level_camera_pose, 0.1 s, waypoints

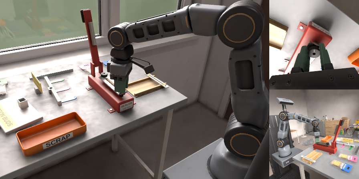R -26 418 691, 0 100 0, -24 0 -97, 25. Camera 504, 3 53 85, 100 -5 0
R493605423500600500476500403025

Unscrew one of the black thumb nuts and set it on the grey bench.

R494605423500600500474500403000
